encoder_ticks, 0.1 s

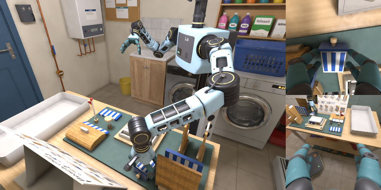R joints 6 49 26 129 -83 96 -116, 401 -250 324, 35 66 -67, 88 -47 0, 112, tips 19 -66 131, 19 66 131, -19 66 131, -19 -66 131. L joints 65 65 -85 67 -87 76 -51, 463 467 42, -12 -10 -99, 63 -78 0, 68, tips 18 42 131, 19 -42 131, -19 -41 131, -19 42 131. Torso joints 785. Base. Camera 555 846 600, -19 -84 -50, -98 22 0
2115,2605,2339,3515,1109,3142,726,112,19,-66,131,19,66,131,-19,66,131,-19,-66,131,2791,2783,1081,2809,1060,2918,1472,68,18,42,131,19,-42,131,-19,-41,131,-19,42,131,785,0,0,2048

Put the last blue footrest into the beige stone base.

2115,2604,2339,3515,1109,3142,726,112,19,-66,131,19,66,131,-19,66,131,-19,-66,131,2791,2784,1081,2809,1060,2917,1472,60,18,37,131,19,-36,131,-19,-35,131,-19,37,131,785,0,0,2048
